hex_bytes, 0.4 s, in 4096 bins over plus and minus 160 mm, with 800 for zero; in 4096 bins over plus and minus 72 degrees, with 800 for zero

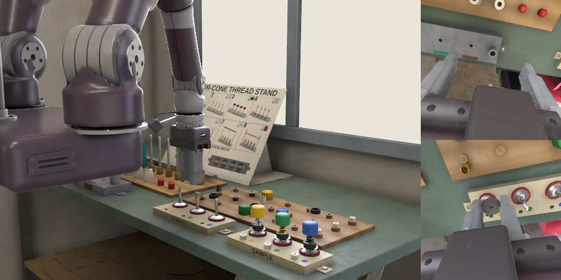R -48 302 1231, 1 100 0, 65 0 -76, 28. L -233 195 1446, 0 100 0, 65 0 -76, 94. Base. Camera 385, 0 17 99, 100 1 0

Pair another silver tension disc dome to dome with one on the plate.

70F797824800800800FE58047FF802800800800000800800800
